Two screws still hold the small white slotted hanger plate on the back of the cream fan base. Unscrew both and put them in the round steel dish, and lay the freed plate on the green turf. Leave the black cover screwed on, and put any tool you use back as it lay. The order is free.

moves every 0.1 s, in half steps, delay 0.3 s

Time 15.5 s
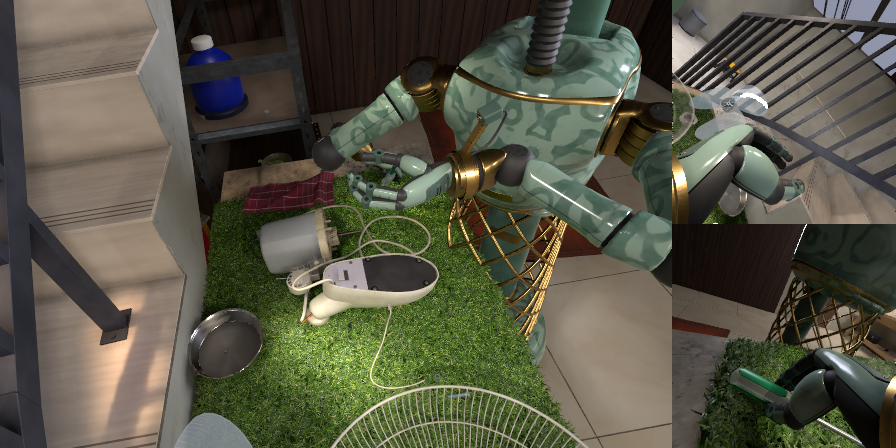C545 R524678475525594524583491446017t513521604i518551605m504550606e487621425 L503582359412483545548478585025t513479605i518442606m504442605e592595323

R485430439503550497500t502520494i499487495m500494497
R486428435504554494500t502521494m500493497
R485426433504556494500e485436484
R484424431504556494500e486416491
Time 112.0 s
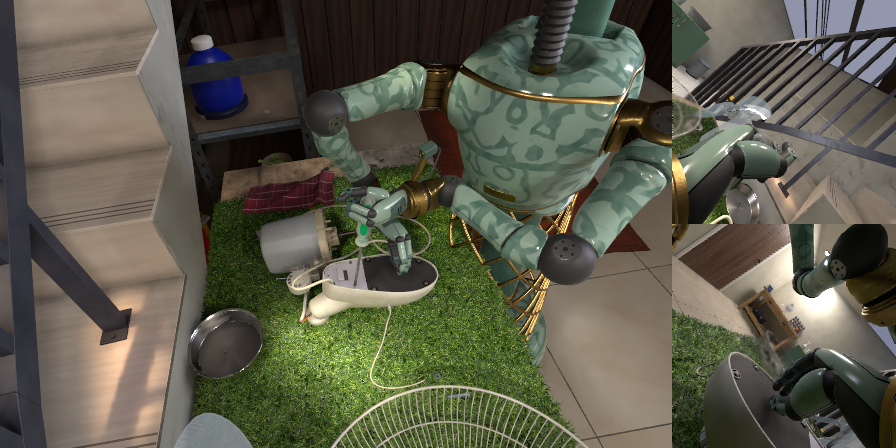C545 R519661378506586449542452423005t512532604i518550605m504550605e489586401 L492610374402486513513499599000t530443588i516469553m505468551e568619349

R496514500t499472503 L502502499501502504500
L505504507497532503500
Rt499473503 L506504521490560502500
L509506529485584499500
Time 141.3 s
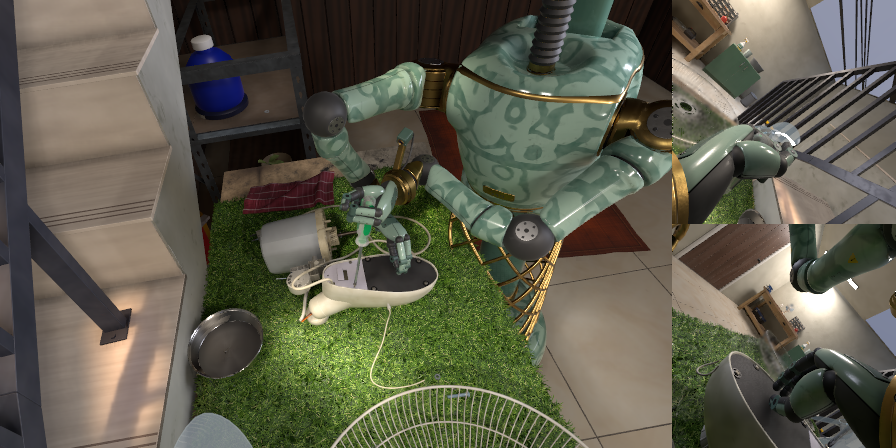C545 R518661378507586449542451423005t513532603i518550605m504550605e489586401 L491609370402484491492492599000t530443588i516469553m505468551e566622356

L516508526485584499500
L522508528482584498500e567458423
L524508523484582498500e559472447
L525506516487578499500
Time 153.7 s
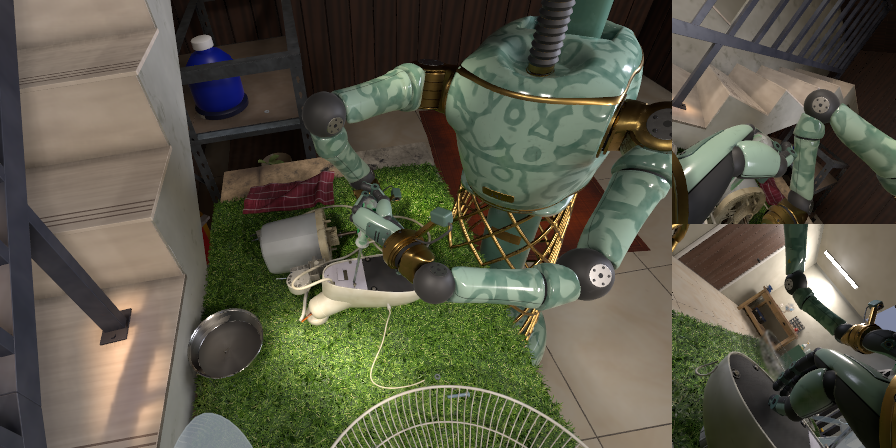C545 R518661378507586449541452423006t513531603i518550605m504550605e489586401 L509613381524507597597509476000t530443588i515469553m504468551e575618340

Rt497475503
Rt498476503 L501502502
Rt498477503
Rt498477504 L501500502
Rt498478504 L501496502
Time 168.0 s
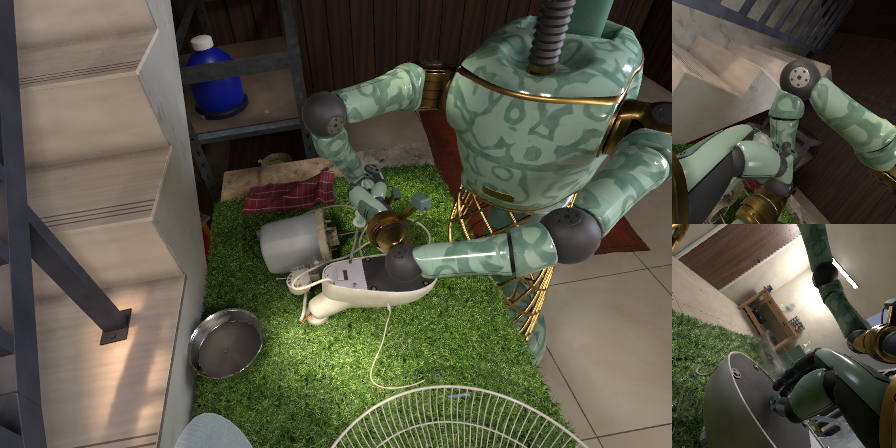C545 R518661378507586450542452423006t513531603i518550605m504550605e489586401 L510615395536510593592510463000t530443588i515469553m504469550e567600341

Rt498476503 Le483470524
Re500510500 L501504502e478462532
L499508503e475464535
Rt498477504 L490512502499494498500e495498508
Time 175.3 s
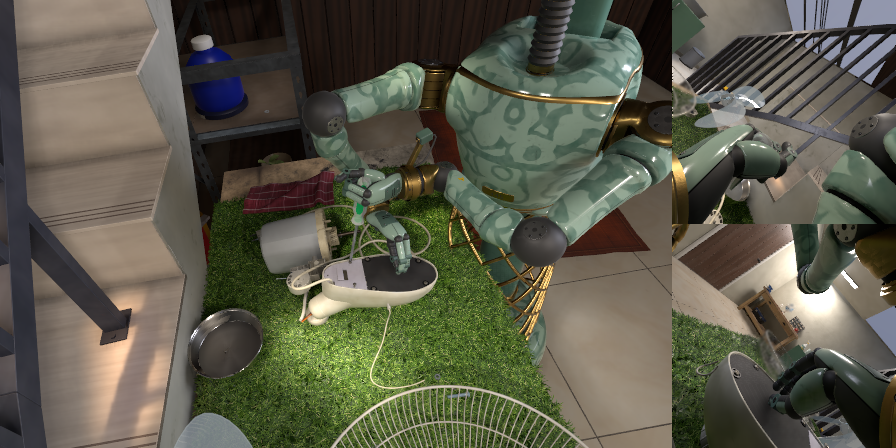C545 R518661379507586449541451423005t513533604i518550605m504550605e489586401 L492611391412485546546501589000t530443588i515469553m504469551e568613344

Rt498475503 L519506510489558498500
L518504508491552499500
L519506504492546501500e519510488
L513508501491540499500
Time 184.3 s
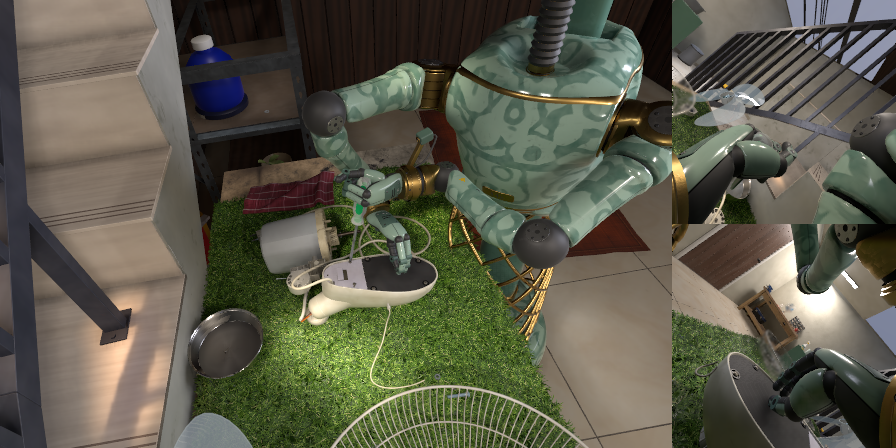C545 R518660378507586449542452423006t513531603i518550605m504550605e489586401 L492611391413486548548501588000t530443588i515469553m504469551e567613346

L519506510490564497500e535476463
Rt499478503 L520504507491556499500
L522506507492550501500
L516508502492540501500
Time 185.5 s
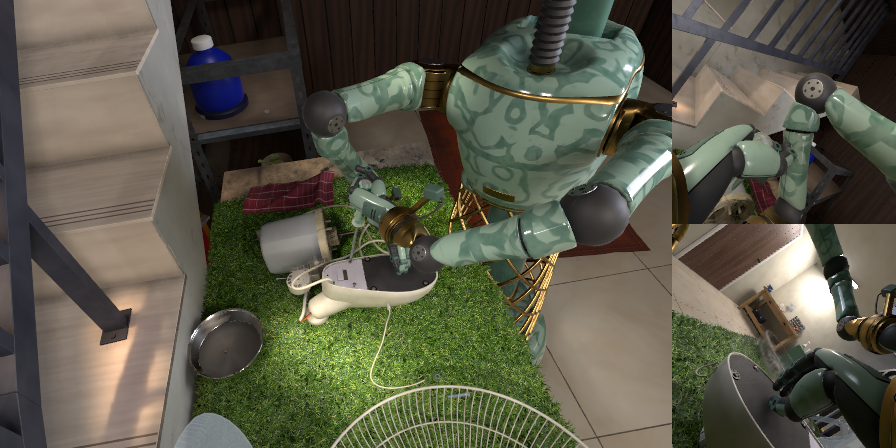C545 R519660378506586450542452423006t513531604i518550605m504550605e489586401 L507614395521508598597510479000t530443588i515469553m505469551e567589341

hold
hold
hold
L501508504
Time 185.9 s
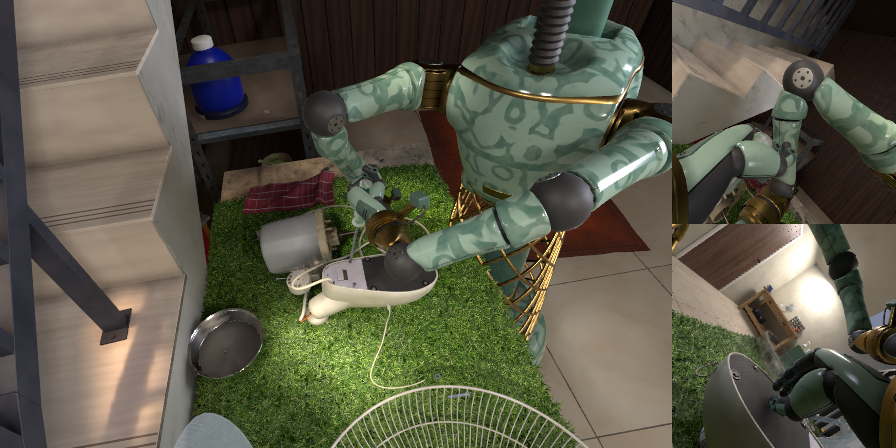C545 R519660378507586449542452423006t513531604i518550605m504550605e489586401 L510615394535511593593509464000t530443588i515469553m505469551e563591345

Rt499476502 L496510506503498497500
L488510509507476497500
L483508511512454498500
L481506507514450497500
Rt500478503 L485508506512456498500
Rt500479503 L484508504512460498500
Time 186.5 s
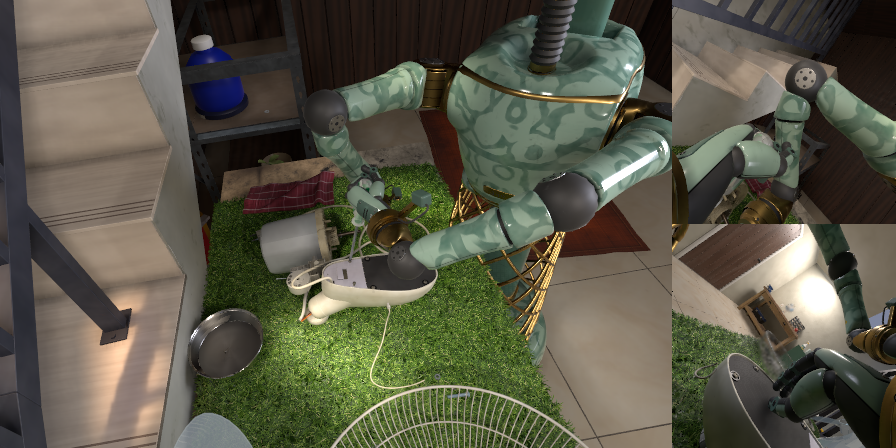C545 R519660379506586449542452423008t512529603i518550605m504550605e489586401 L508614396523509597597511477000t530443588i515469553m505469551e567590340

L484508502512462498500
Rt501480503 L482508503512460498500e535590486
L485508499512464498500e536602499
Rt501480503 L491508504510472498500e523576509
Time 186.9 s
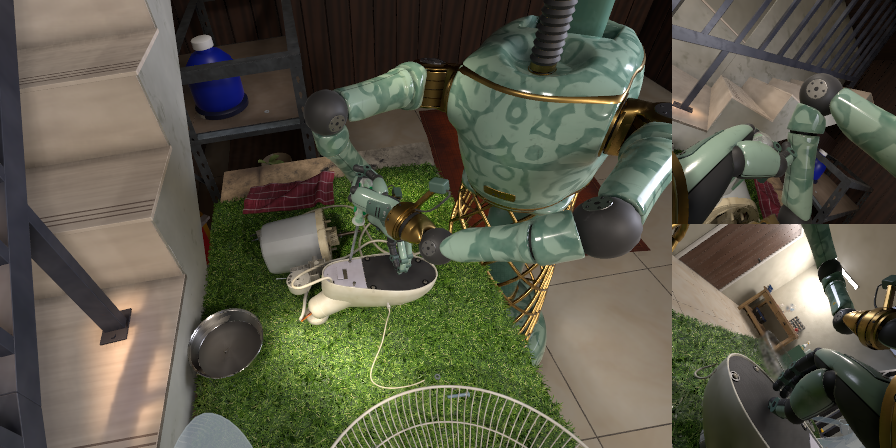C545 R519660379506586450542452423008t512529604i518550605m504550605e489586401 L503614396489503599599511511000t530443588i515469553m505469551e575598333

Rt501480503 L491508504510476498500e500520506
L490508502510476498500e487490505
L489508500510476498500e486492508
Rt501480503 L489508498510476498500e488500509
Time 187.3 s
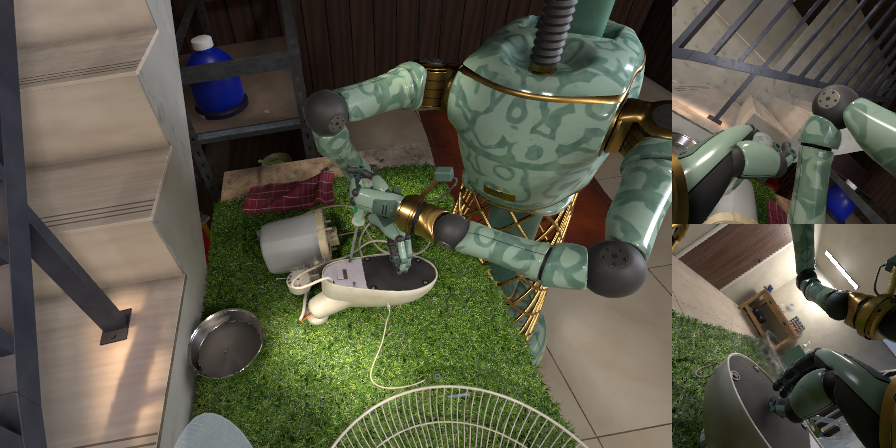C545 R519660379506586449542452423007t512530604i518550605m504550605e489586401 L500613396465498594593510535000t530443588i515469553m505469550e579610333

L489508498510476498500e484506515
L489508498510474498500e485512516
Rt502481503 L489510500508474499500
L486508497511464500500
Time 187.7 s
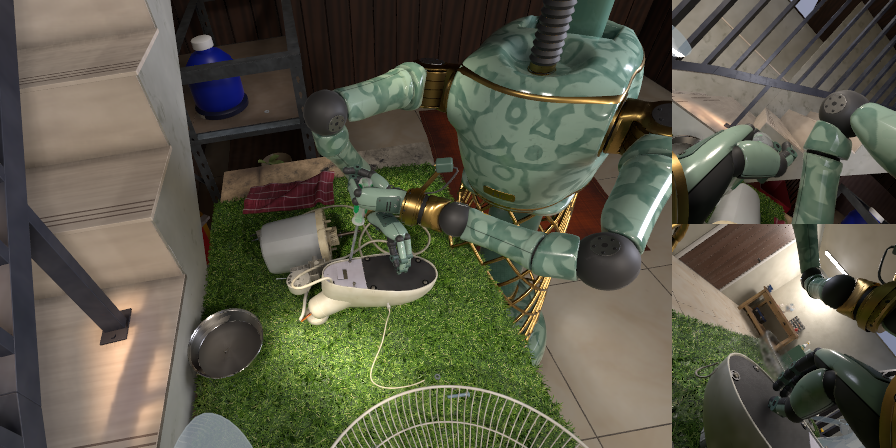C545 R519660379506586449542452423007t512530604i518550605m504550605e489586401 L498612395449495586585508552000t530443588i515469553m505469550e576606334

L473506487517432500500
L474506478522408500500e448564595
L483510477521414498500
L488510481516436498500
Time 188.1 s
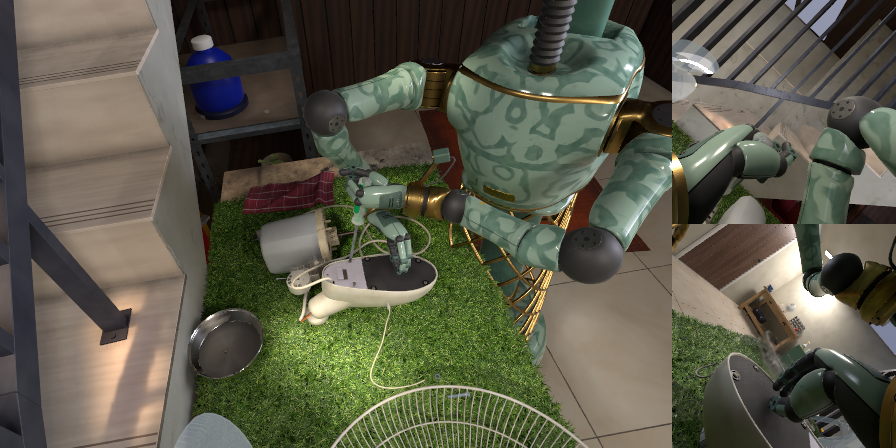C545 R519660378506586450542452423007t512530604i518550605m504550605e489586401 L494612394428490569568505573000t530443588i515469553m505469550e570610341

L493506488510466498500
L500504496504494500500
L507504506499518503500
L509506514494538502500
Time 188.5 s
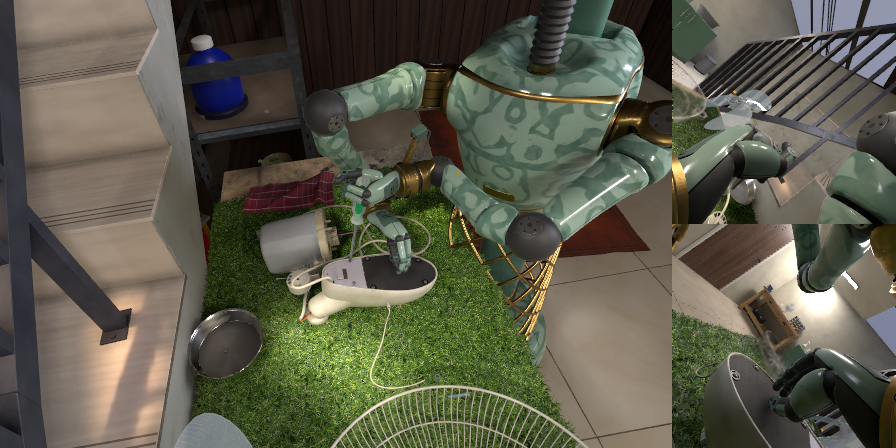C545 R519660379506586449542452423007t513531603i518550605m504550605e489586401 L490611388403486520521496598000t530443588i515469553m505469550e563617357

L513506517492556501500
L516506520489570500500e532442421
Rt500480503 L521508520487576501500e532424428
L524508517487574501500
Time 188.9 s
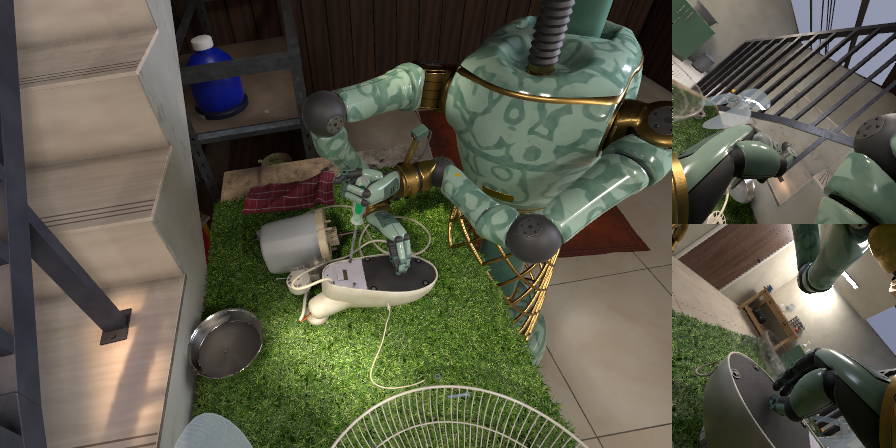C545 R518661378507586449542452423006t513531603i518550605m504550605e489586401 L491611390409486539539499592000t530443588i515469553m504469551e567614347

L525508514489564500500
Rt500479503 L521506511491556499500
L518504508491552499500
L515506505491544499500e514514492
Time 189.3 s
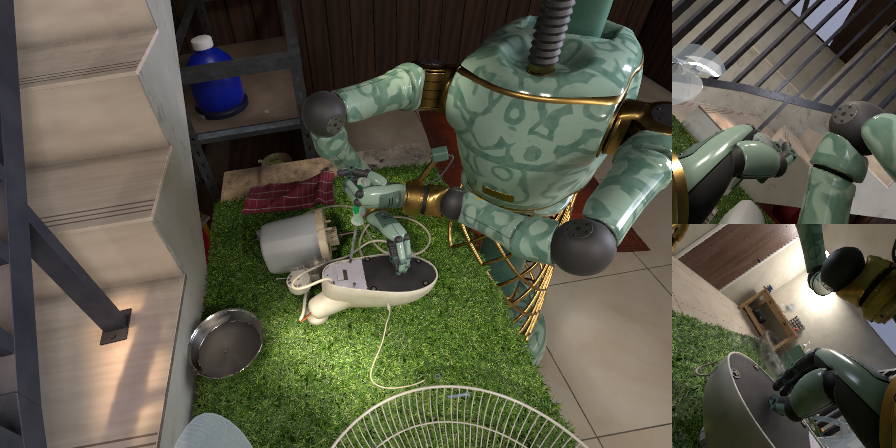C545 R518661378507586450542452423006t513531603i518550605m504550605e489586401 L497612395442492581581507558000t530443588i515469553m504469551e574602334

L515508501492536501500
Rt499479503 L516506502494534500500
L513506506493540498500
L520506501492556501500
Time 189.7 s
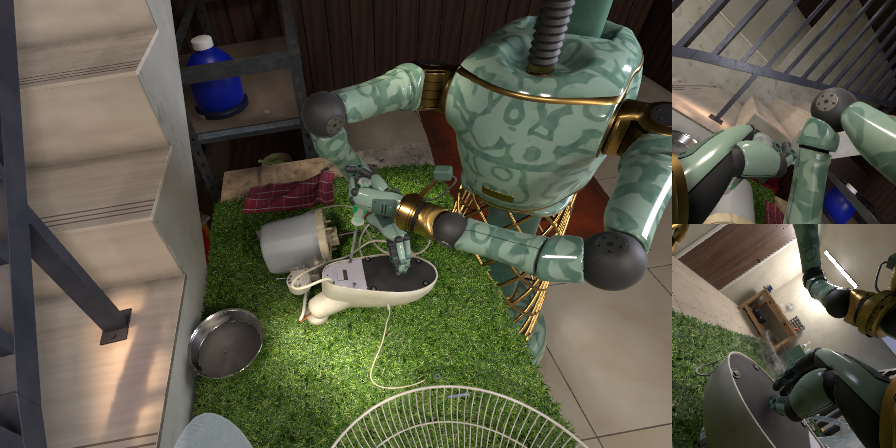C545 R518661378506586450542452423006t513531603i518550605m504550605e489586401 L501613396473498596596510527000t530443588i515469553m504469551e577602332

L525508497489568500500
L525508497489564498500
L521508498491548499500
L510504498497526499500
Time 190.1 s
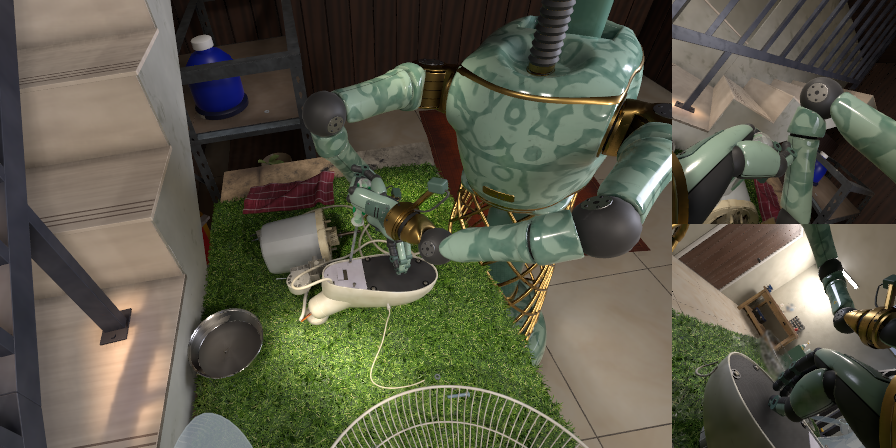C545 R518661378506586450542452423006t513531603i518550605m504550605e489586401 L506614395508505600599511492000t530443588i515469553m505469551e568589339

hold
L504504505502504499500
hold
hold
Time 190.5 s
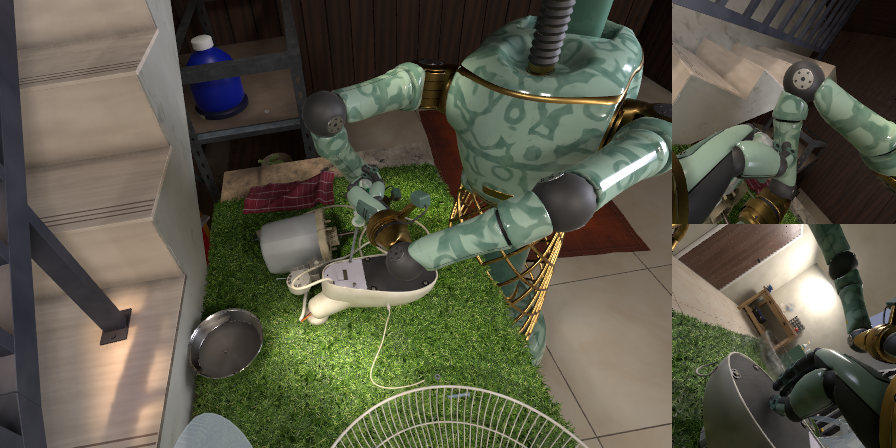C545 R518661378507586450541452423006t513531603i518550605m504550605e489586401 L509614394535511593593509464000t530443588i515469553m505469551e563591345

L501508504
L498512507502496499500
L494510511506474500500
L483508511512454498500
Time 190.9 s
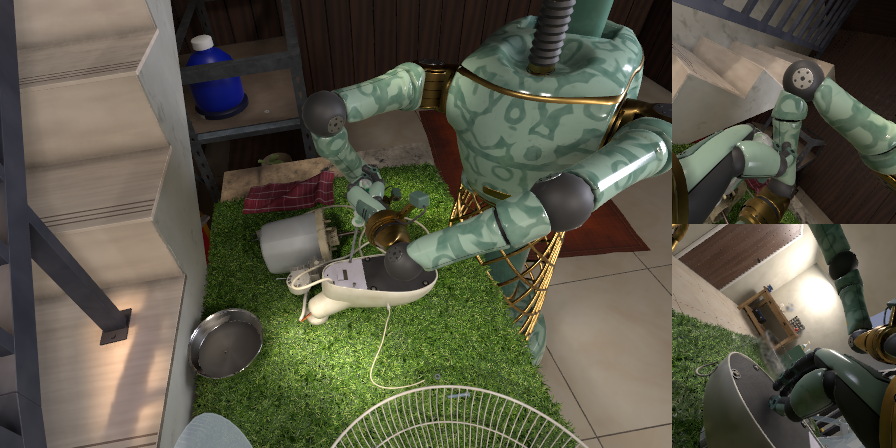C545 R518661378506586450542452423006t513531603i518550605m504550605e489586401 L509614394535511593593509464000t530443588i515469553m505469551e563591345

L482506505514454497500
R496514500t500480503 L484508504511460496500
R496514500 L482508505511462496500
L486508503512464498500
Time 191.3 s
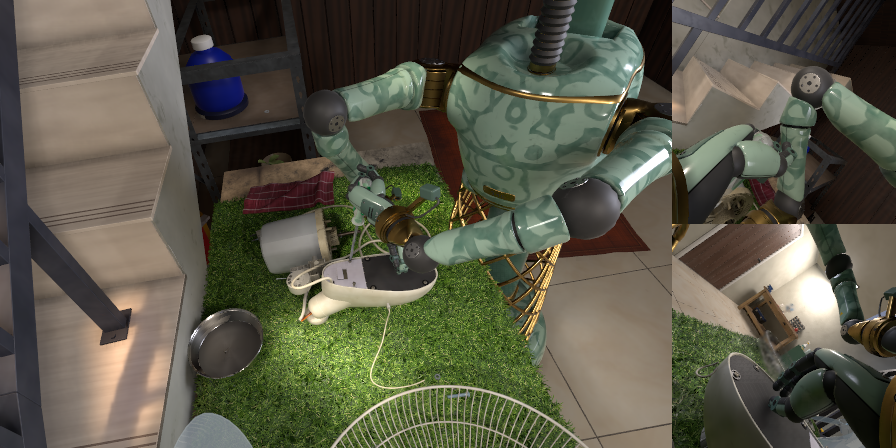C545 R519660379506586449542452423007t512531603i518550605m504550605e489586401 L506614396508507599599511491000t530443588i515469553m505469551e569590338

L484508502512464498500e533588485
Rt501480503 L486506503512466498500e533600498
L492506507510472498500e513542501
L491508505508476499500e491490504
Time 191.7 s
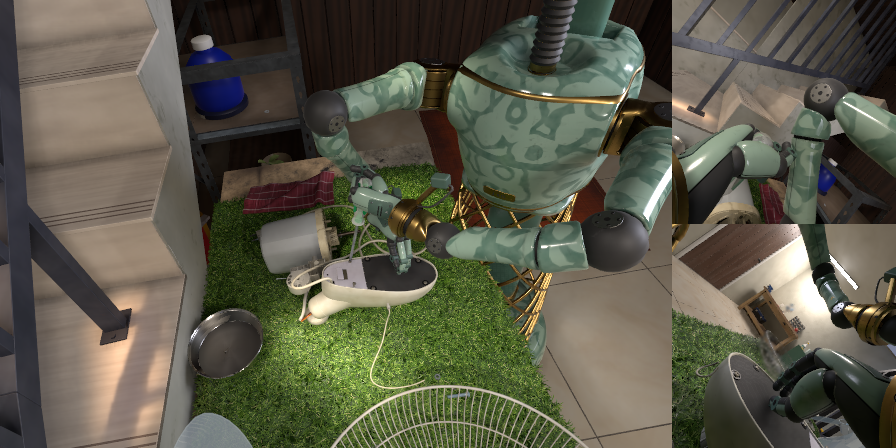C545 R519661379506586449542452423006t512531603i518550605m504550605e489586401 L502613396479501598597510520000t530443588i515469553m505469550e577602332

Rt501480503 L489508500508474499500
L490508497510474498500
L489510500508474499500
Rt501481503 L489510500508476499500
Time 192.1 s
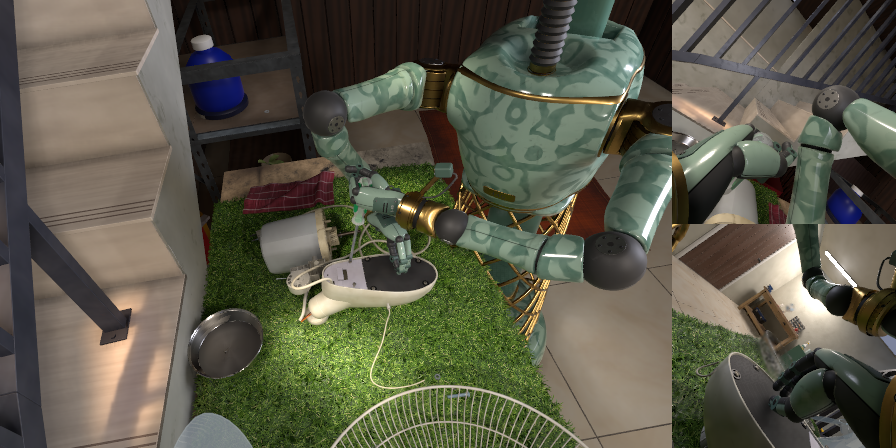C545 R519661379506586449542452423006t512531603i518550605m504550605e489586401 L499613396460497592591509540000t530443588i515469553m505469550e577604332

L490510497510476498500
L488510496510474498500
R497514499t501481504 L488510496510472498500
L481506490515446501500
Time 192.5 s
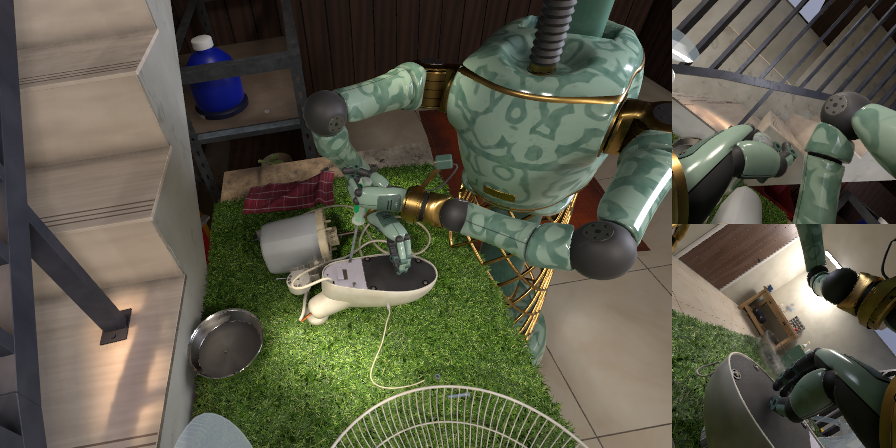C545 R519661379506586449542452423006t512531603i518550605m504550605e489586401 L497612395444494583582508556000t530443588i515469553m505469550e574602334

L472506478522412500500
L478508476521408498500
L488510481516426498500
Rt501479503 L492508486512456498500
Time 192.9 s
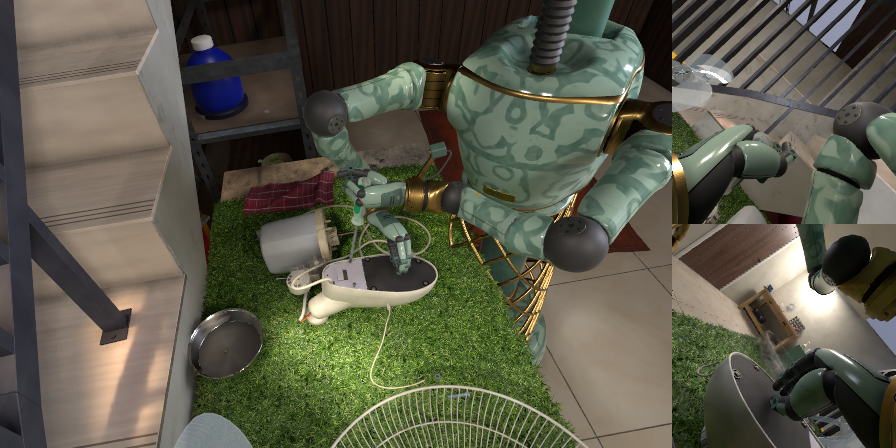C545 R519661379506586450542452423005t512532604i518550605m504550605e489586401 L492611391415488552552502585000t530443588i515469553m505469550e566608344

R497514497t501478503 L497506493
Rt501477503 L505504502501508502500
L508506510496530501500e517498466
R499514498t500476503 L509506514494550500500e528484440
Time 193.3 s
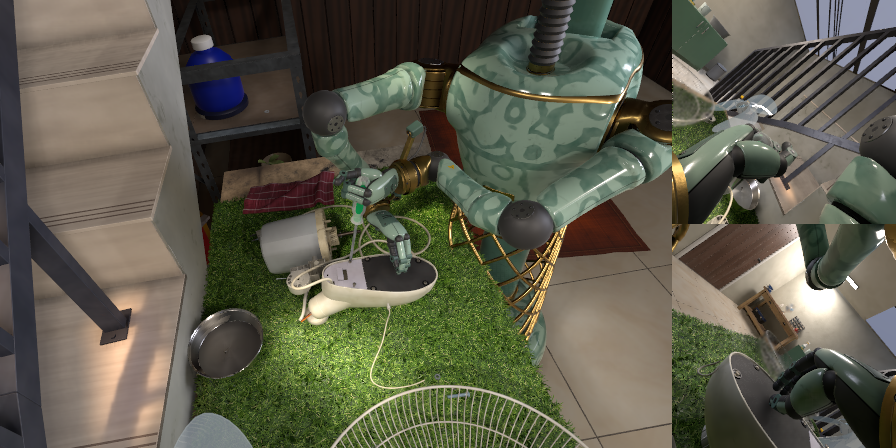C545 R518661379506586449542452423004t513533604i518550605m504550605e489586401 L490611387403487519520495598000t530443588i515469553m504469551e561612356

Rt500475503 L514508520489566500500e537470428
L519508523487574501500e537448430
Rt500474502 L524508519487576501500e537442441
L524506512489570500500e538460453
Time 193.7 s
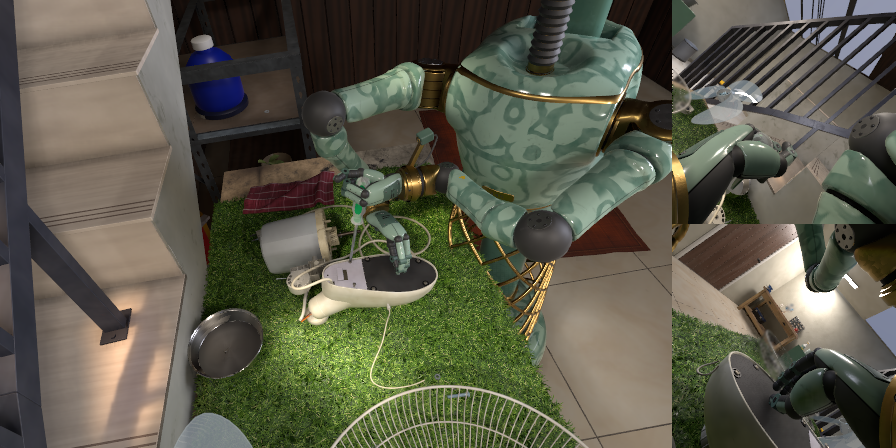C545 R518661379507586449541451423005t513533604i518550605m504550605e489586401 L492611392415488552552501585000t530443588i515469553m504469551e567608344

Rt499473502 L523506510489562500500e535492467
L521506511489556500500e532516477
L517506504491548499500e518504487
Rt499473503 L515506501491542499500e494472500
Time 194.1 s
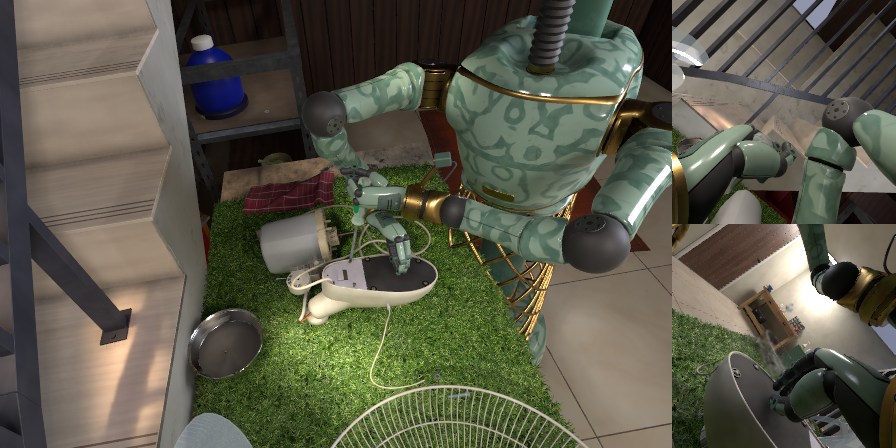C545 R518661378507586449541452423006t513532602i518550605m504550605e489586401 L498612396453494588588508548000t530443588i515469553m504469551e574600333

Rt499474503 L516508502491542499500e477446513
Rt499475503 L515506505491550499500
L522506500489566500500
Rt500476504 L523508498489568498500
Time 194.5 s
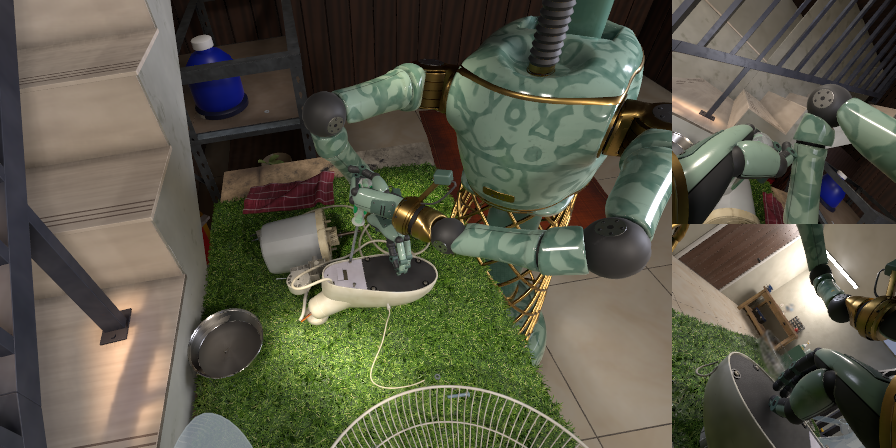C545 R519661378506586449542452423007t513531603i518550605m504550605e489586401 L503613396484501599598510516000t530443588i515469553m504469551e575595333

Rt500477504 L523508500489558498500
L515506501493540498500
Rt500477503
L505504502502506499500
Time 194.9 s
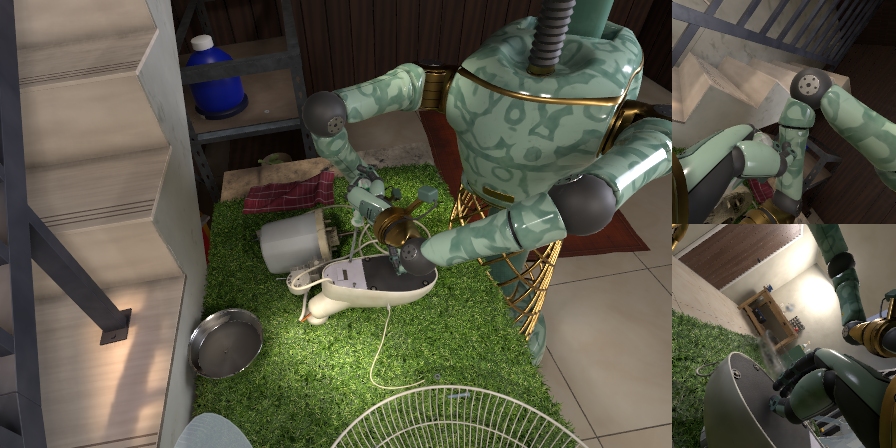C545 R518661378506586449541452423006t513532603i518550605m504550605e489586401 L508614395528510595595509471000t530443588i515469553m505469551e565589343

hold
Rt500477504
R498512501 L501506504
L501510504
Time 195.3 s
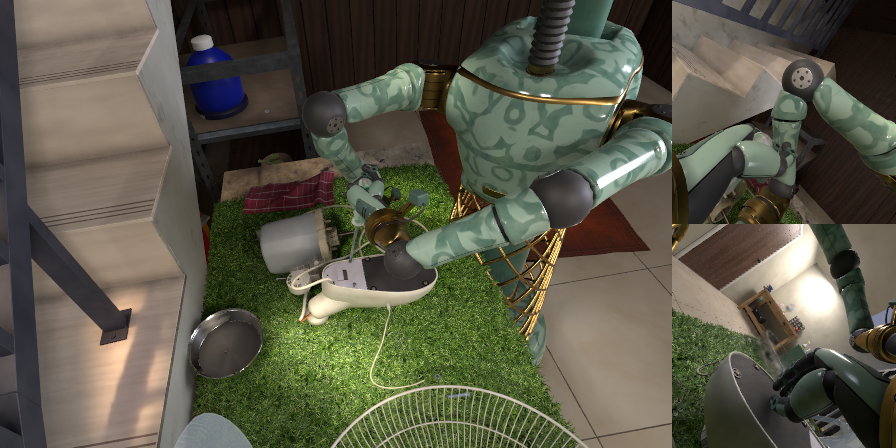C545 R518661378507586449542452423006t513532603i518550605m504550605e489586401 L509614395535512593593508464000t530443588i515469553m505469551e563590345

L498512507504488500500
Rt501478503 L485508510510462498500
Rt501478503 L480506510514452497500
L486508508512458498500
L486508503512462498500
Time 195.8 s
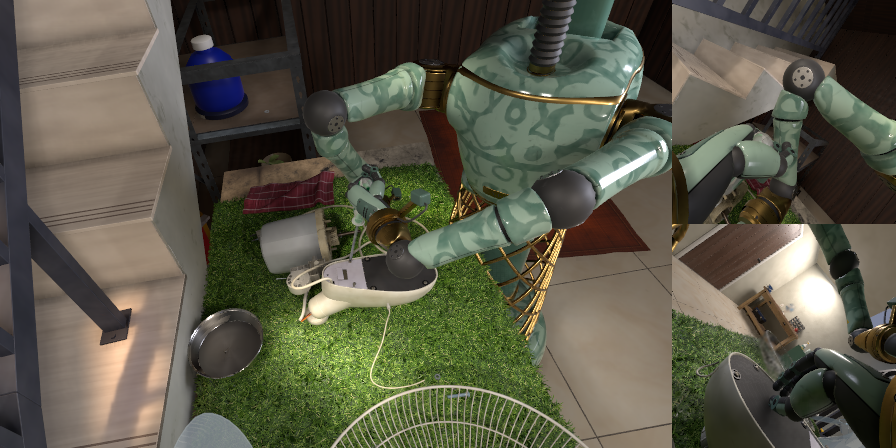C545 R519661379506586449542452423006t512531604i518550605m504550605e489586401 L508615396527511596595510472000t530443588i515469553m505469551e566589342

Rt501477503 L484508504512464498500
L484508504512464498500e530560478
L482508503512462498500
Rt502477503 L485508499512466498500e532598499
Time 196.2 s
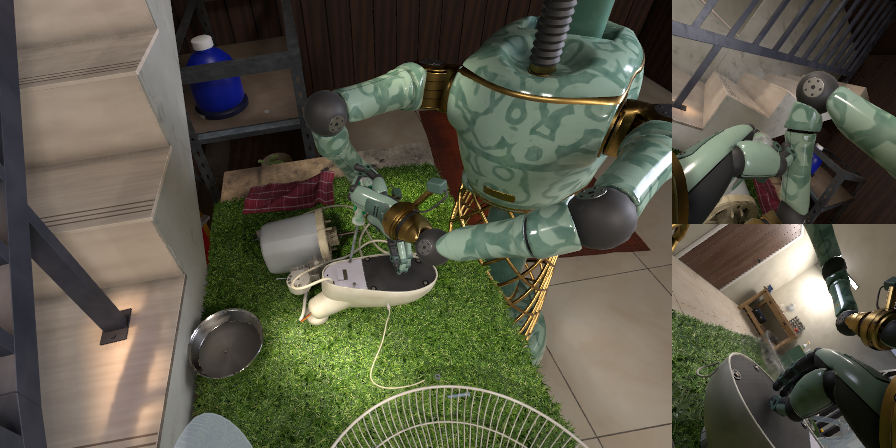C545 R519661379506586449542452423006t512531603i518550605m504550605e489586401 L504614397494505600599511505000t530443588i515469553m505469550e573594334

L489506500512472498500
Rt502476503 L489508504510474498500
R496514500 L490510506508474499500
L489508500510474498500
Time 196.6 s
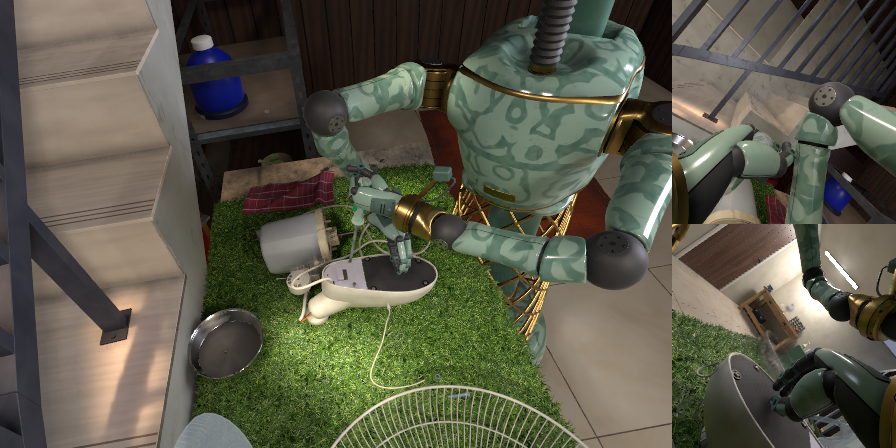C545 R519661379506586449542452423006t512531603i518550605m504550605e489586401 L500613396469500595594510531000t530443588i515469553m505469550e579608332

L487508499510474498500
L490508495511474500500
L490508495511472500500
L484510498510468498500e484526521
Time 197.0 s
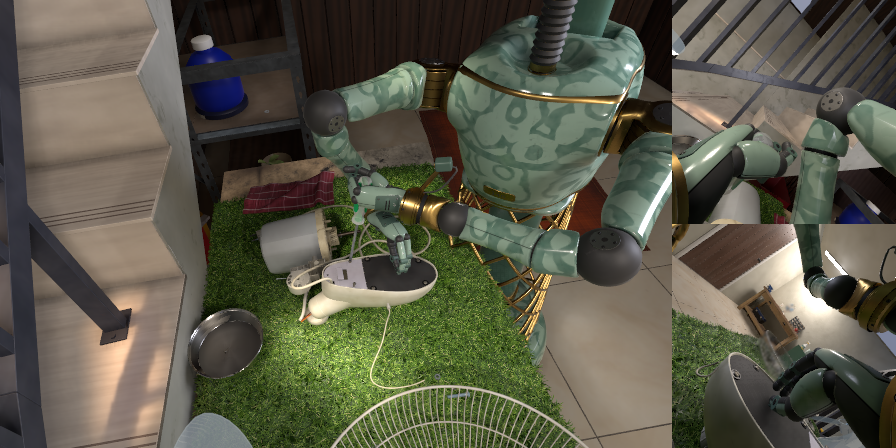C545 R519661379506586449542452423006t512531603i518550605m504550605e489586401 L498612396451497587586509549000t530443588i515469553m505469550e575604334

Rt501475503 L476506488517440500500e465544550
L471506479522410500500e448562588
L478508476521410498500e453564601
L487510482516428498500e469548591
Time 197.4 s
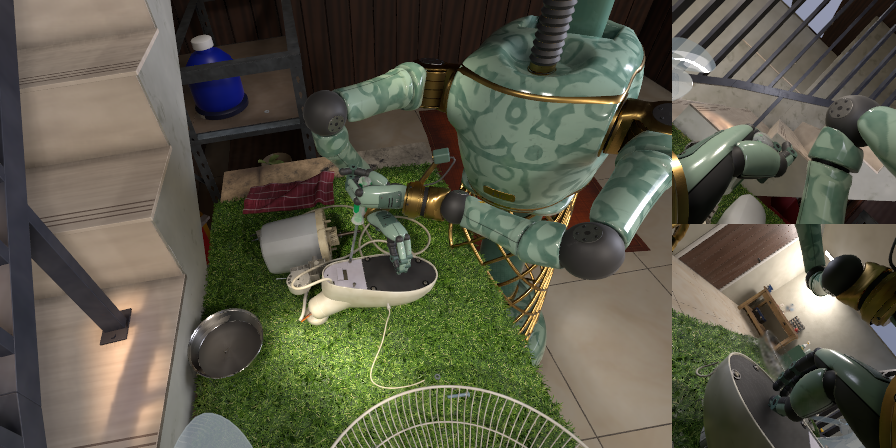C545 R519661379506586449542452423006t512531604i518550605m504550605e489586401 L495612394431492572572506569000t530443588i515469553m505469550e570608340

L495508487511458500500e483522556
L500504494506486500500e494502517
Rt501475502 L503504501502512499500
L507504508498532501500
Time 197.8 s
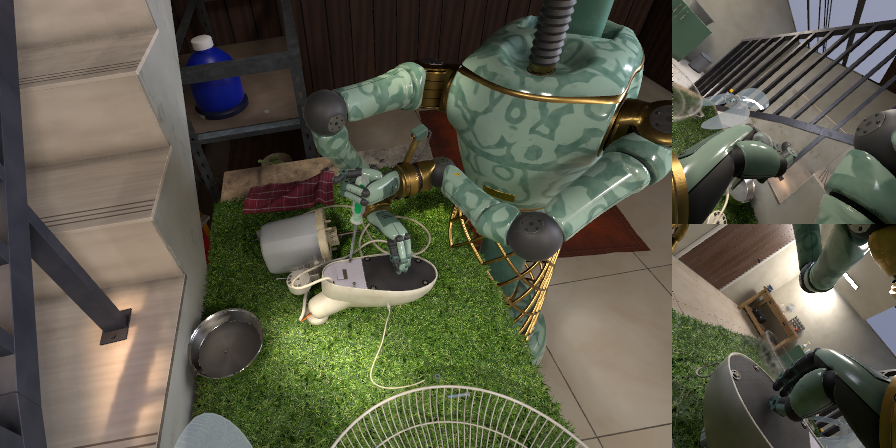C545 R519660379506586449542452423007t512531604i518550605m504550605e489586401 L490611389403487522522497597000t530443588i515469553m505469550e563616357

Rt500473502 L512506519492552501500
L516508524487568501500e533456423
Rt500474503 L521506522487576501500e532426426
R498512501 L524506517489576500500e533428440
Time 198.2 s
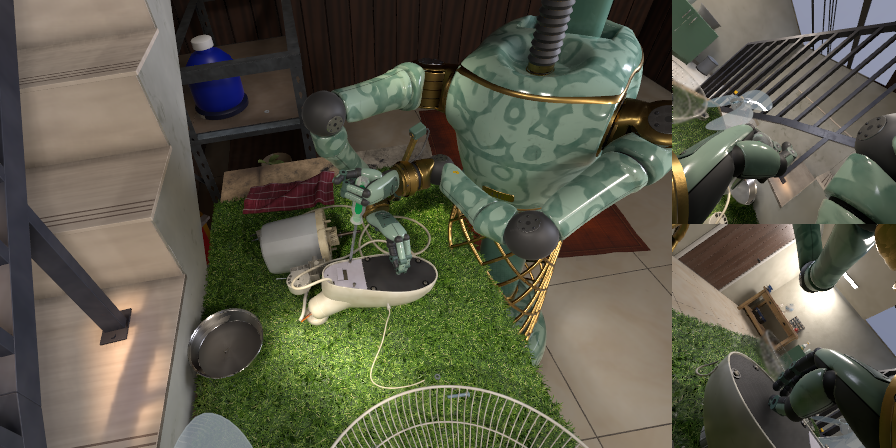C545 R518661378507586449542452423006t513531603i518550605m504550605e489586401 L491611390407487535536498593000t530443588i515469553m504469551e566613348

Rt500476503 L523508515489568498500
Rt500476504 L522506513489560498500
Rt499477504 L519504510491554499500
Rt499478504 L519506504492546501500e517514489
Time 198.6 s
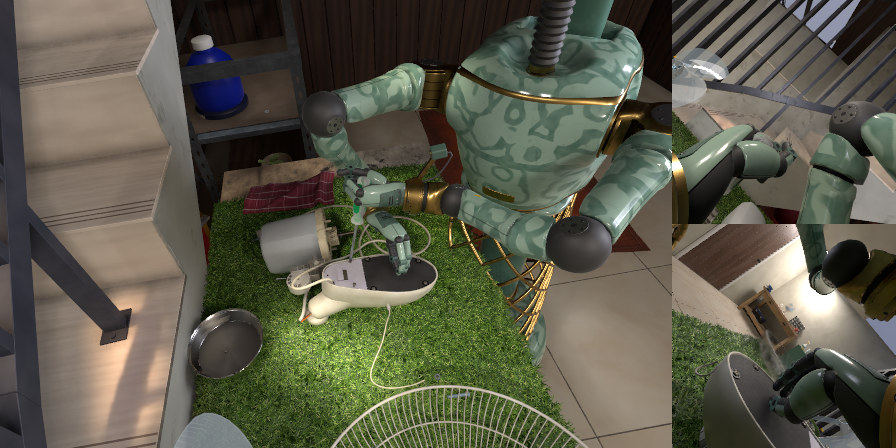C545 R518661378507586450541452423007t514531603i518550605m504550605e489586401 L496612395440492580579506561000t530443588i515469553m504469551e573600335

L515508501491540499500e494470500
L517508504491540499500e476434511
L518506502494546500500
Rt499477503 L520506501491560499500
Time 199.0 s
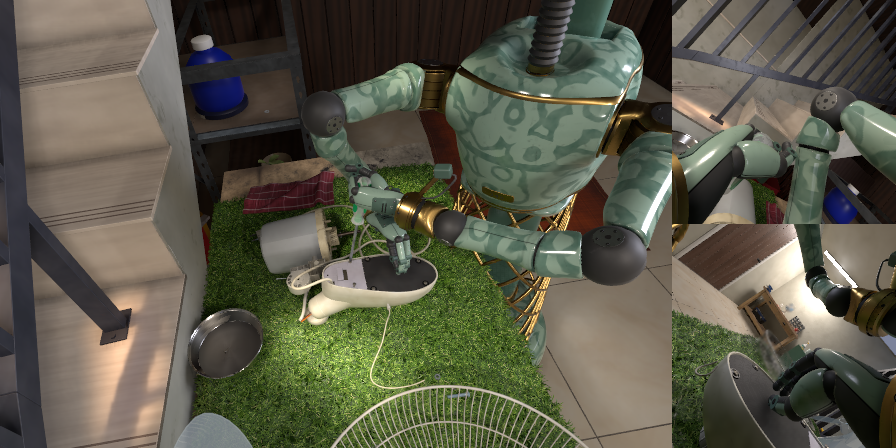C545 R518661378507586450541452423006t513531604i518550605m504550605e489586401 L501613396473499596596510527000t530443588i515469553m504469551e576599332

L523508498489568498500
Rt499476503 L523508498489560498500
L518508497493544498500
L511510502497524499500
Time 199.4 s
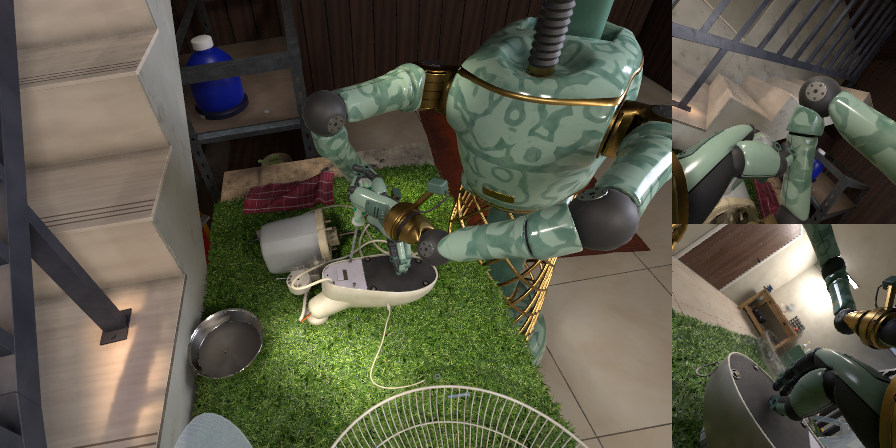C545 R518661378507586450541452423006t513531604i518550605m504550605e489586401 L506614396511507599599510488000t530443588i515469553m505469551e567588340

Rt499475502 L500512506502498499500
L486508508510468498500
L484506508515452499500e532492460
L481506507514452497500e534504461
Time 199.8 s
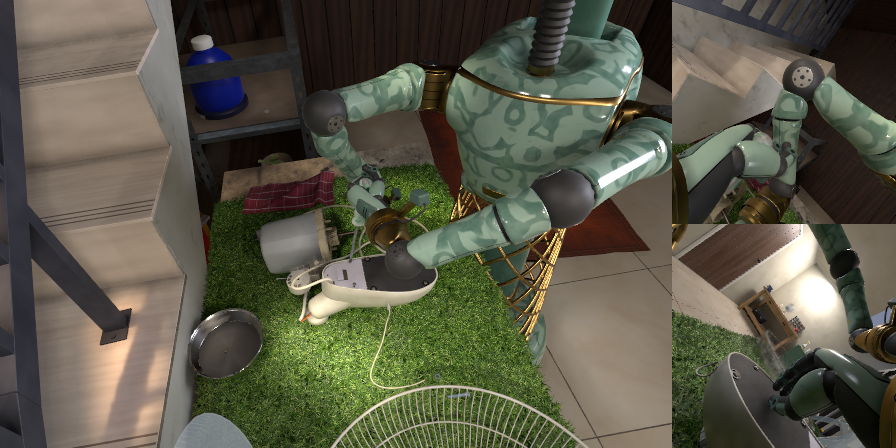C545 R519660379506586449542452423006t513531604i518550605m504550605e489586401 L509615395535513593593509464000t530443588i515469553m505469551e564590345

L483508506512454498500e533526464
L481508505512454498500
Rt500477503 L480506503512456498500
L482506503512458498500e527572486
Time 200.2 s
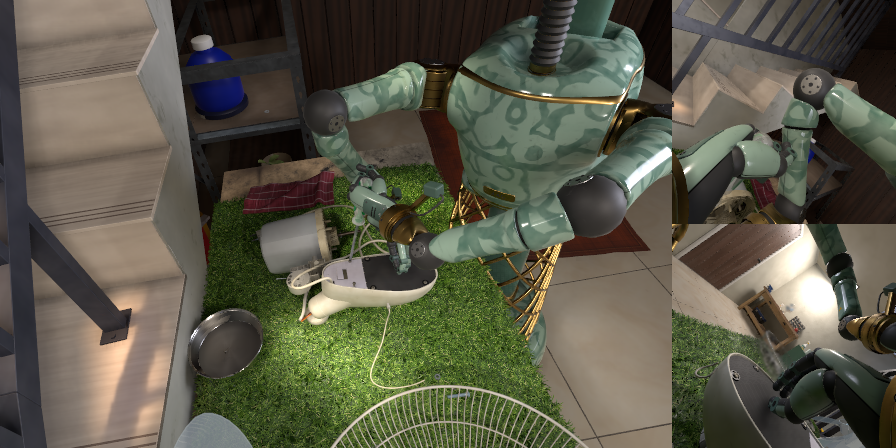C545 R519660378506586449542452423008t512530603i518550605m504550605e489586401 L505614397501506600599511498000t530443588i515469553m505469550e571590336

Rt500478503 L487506499515460499500e510544498
L487506501513460499500e491516510
Rt500479503 L482506498512458498500e482506515
Rt501479503 L481508496512458498500
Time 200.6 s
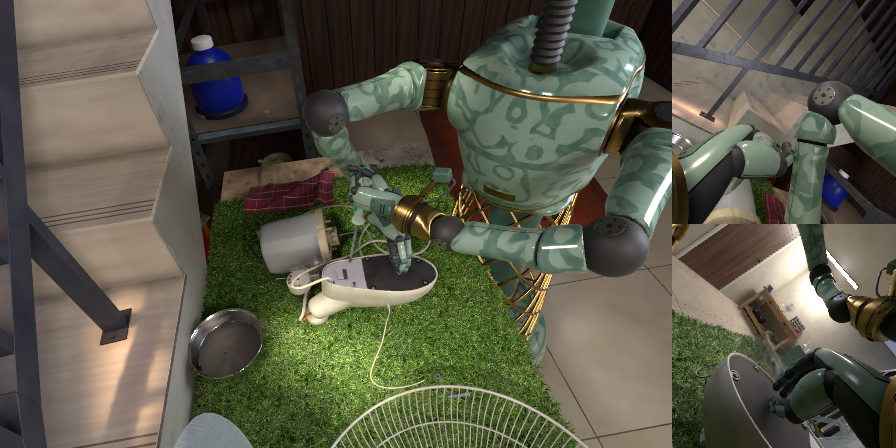C545 R519660378506586449542452423007t512530603i518550605m504550605e489586401 L501613397469499595595510531000t530443588i515469553m505469550e576601332

L481508496512454498500
Rt501480503 L476506488517430500500
L470506477522404500500e447568587
Rt501480504 L475508475520408497500e456572596
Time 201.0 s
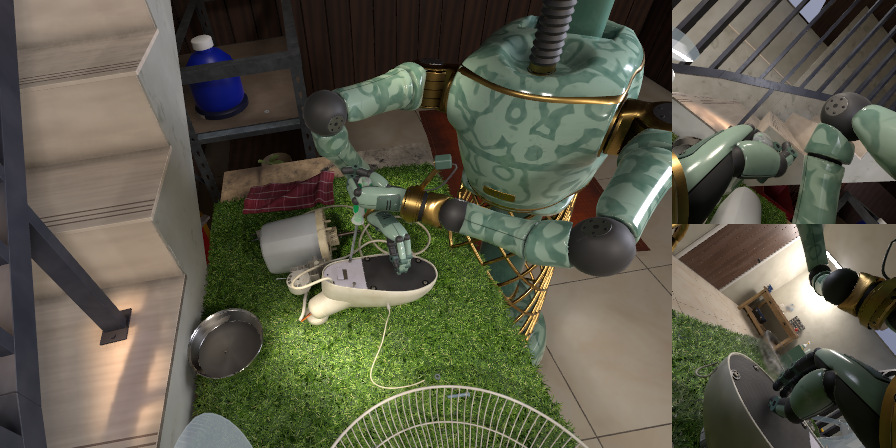C545 R519660379506586450542452423007t512530603i518550605m504550605e489586401 L496612395441494581580507559000t530443588i515469553m505469550e571601336

Rt501481504 L487510482516428496500
L498508488511458500500
L502504495
L500504500502510499500
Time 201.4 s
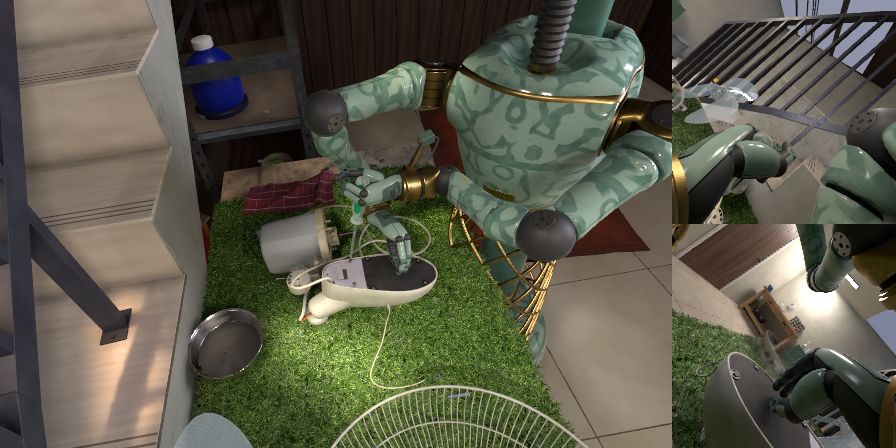C545 R518661379506586449542452423006t513531603i518550605m504550605e489586401 L490611389406487531531498595000t530443588i515469553m505469550e562612354

Rt500478503 L503506507497532499500
L513506518492552501500
Rt499477503 L519506521490568502500e534458427
Rt499476503 L521508522487574501500
